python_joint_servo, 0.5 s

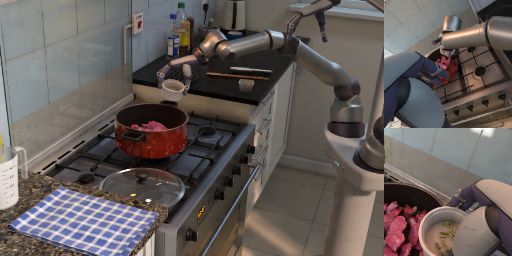R joints -20 56 50 -41 34 56, 787 -58 219, 24 32 -92, 96 -23 18, 81, tips 17 3 137, 27 100 138, 6 101 138, -16 96 134. L joints -65 3 89 -37 82 48, 317 52 458, 0 0 -100, -97 23 0, 106, tips 17 12 136, 28 -115 137, 5 -116 138, -18 -116 134. Camera 902 1826 896, -9 -91 -41, -100 9 4
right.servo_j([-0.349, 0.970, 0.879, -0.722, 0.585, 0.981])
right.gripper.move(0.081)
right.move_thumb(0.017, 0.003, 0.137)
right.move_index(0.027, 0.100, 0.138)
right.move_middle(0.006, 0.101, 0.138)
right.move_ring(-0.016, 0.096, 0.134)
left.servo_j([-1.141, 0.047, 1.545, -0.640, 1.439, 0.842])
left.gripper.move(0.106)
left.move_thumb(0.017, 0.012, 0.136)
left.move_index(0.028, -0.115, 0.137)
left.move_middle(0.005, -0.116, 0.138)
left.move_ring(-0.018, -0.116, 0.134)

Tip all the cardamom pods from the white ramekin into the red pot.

right.servo_j([-0.367, 1.002, 0.850, -0.808, 0.583, 1.017])
right.gripper.move(0.066)
right.move_thumb(0.019, 0.031, 0.135)
right.move_index(0.026, 0.086, 0.139)
right.move_middle(0.005, 0.092, 0.137)
right.move_ring(-0.016, 0.093, 0.134)
left.servo_j([-1.141, 0.046, 1.545, -0.639, 1.439, 0.842])
